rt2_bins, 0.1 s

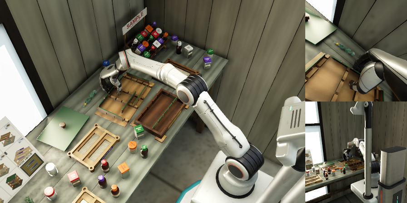R 849 -122 27, -11 -1 -99, 99 8 -11, 48, tips 21 32 176, 34 101 178, 9 101 178, -14 57 94, -30 56 85. Base. Camera 60 653 1288, 35 -52 -78, -83 -55 -1

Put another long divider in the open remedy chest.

0 129 128 129 128 127 128 165 128 128 128 128 128 128 128 128 128 128 128 128 128 128 128 128 128 128
